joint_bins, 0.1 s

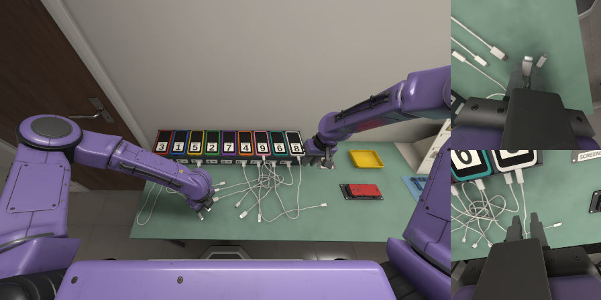R joints 137 14 -6 107 -4 -35 7, 472 -335 952, 0 0 -100, -2 -100 0, 18. L joints 96 28 50 122 -88 -65 -14, 328 85 859, -1 -1 -100, -78 63 0, 15. Torso joints 835. Base. Head 0 55. Camera 122 0 1540, 57 0 -82, 0 -100 0

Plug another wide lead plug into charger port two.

128 128 128 128 128 128 128 49 129 130 127 127 128 129 137 0 128 128 128 128 128 128
